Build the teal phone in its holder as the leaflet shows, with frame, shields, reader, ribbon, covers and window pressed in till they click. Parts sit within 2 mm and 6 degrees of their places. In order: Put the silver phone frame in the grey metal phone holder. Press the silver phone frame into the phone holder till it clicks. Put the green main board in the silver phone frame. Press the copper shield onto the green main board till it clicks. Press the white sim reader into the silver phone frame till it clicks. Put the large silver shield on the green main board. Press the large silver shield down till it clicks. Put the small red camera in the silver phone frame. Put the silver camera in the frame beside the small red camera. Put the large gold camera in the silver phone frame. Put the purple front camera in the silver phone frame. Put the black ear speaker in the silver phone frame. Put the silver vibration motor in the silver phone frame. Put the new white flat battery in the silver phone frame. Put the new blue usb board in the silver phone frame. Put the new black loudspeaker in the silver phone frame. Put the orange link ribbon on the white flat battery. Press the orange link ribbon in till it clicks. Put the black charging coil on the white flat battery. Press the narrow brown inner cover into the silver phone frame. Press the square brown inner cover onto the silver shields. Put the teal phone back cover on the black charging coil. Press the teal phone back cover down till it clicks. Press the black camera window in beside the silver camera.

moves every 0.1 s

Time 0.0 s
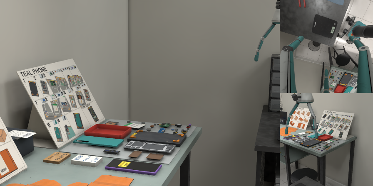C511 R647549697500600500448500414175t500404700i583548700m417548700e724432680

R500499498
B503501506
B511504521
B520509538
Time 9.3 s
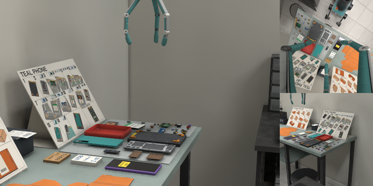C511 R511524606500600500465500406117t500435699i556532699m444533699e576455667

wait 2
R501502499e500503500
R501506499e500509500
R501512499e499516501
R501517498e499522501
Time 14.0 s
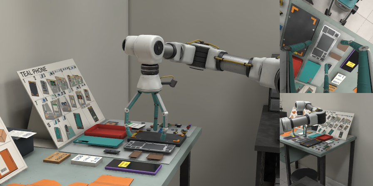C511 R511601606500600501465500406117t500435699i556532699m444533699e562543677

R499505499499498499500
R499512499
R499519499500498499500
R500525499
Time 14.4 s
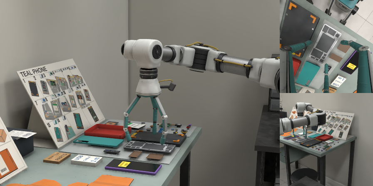C511 R510606606501600500467500406117t500435699i556532699m444533699e562545677

R500526499
R501524499
R500518499
R501511499
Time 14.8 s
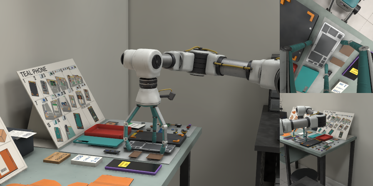C511 R510613606501600500468500405117t500435699i556532699m444533699e562549677

R501505498
hold
Rt500503500i497499500m503499500
Rt500505500i496498500m505498500
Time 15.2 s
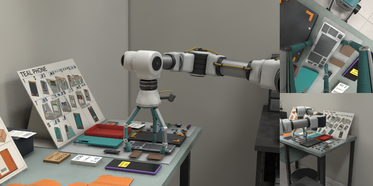C511 R510614606501600500467500405115t500437699i555532699m444532699e562550677

Rt500505500i495497500m505498500
Rt500505500i496497500m505497500
Rt500505500i496497500m505497500
Rt500501500i496497500m505497500
Ri500499500m505497500
hold
Ri501500500m505497500
hold
Rm505497500
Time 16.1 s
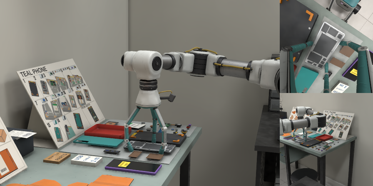C511 R510614606501600500467500405104t500440699i551529699m451529699e562550677

Rm505496501
hold
hold
Rt500501500m504497500
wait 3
Rm500499500
Rt500509500i489494500m510493500
Rt500518499i479488498m521487498
Rt500524498i472483496m530482496
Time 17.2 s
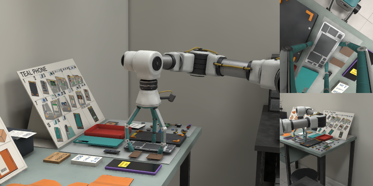C511 R510614606501600500467500405096t500442699i544528699m455528699e562550677

Rt500524498i480484497m526482496
Rt500531497i486481498m516481497
Rt500527496i480486495m519486495
Rt500526496i480489495m519488495
